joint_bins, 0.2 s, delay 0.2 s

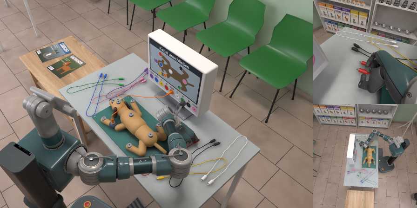R joints 82 55 -95 97 -135 104 -19, 575 -370 17, 43 -16 -89, -34 -94 1, 13, tips 17 27 106, 17 67 107, 6 44 74, -10 40 66, -21 39 59. Torso joints 576. Base. Camera -258 -639 1209, 58 34 -74, 51 -86 0

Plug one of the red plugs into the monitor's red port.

127 127 128 126 128 127 129 34 128 128 128 128 128 128 128 128 128 128 128 128 128 128 128 128 128 128 128
